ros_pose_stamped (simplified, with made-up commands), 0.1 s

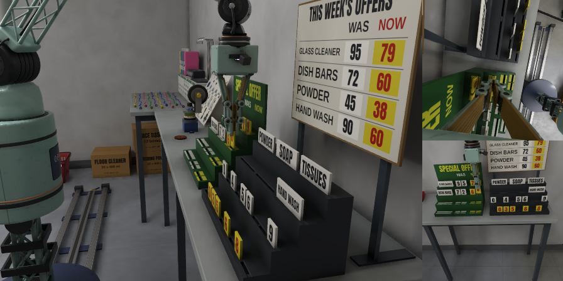R 714 -324 1010, 0 0 -100, -100 1 0, 4. Camera 430 -1290 1245, 21 94 -26, 98 -22 0
pose: {position: {x: 0.7142, y: -0.3242, z: 1.0103}, orientation: {x: 0.703, y: -0.711, z: -0.001, w: 0.001}}
gripper: {position: 0.0037}

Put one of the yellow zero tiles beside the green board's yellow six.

pose: {position: {x: 0.7142, y: -0.3242, z: 1.0083}, orientation: {x: 0.703, y: -0.711, z: 0.000, w: 0.001}}
gripper: {position: 0.0000}
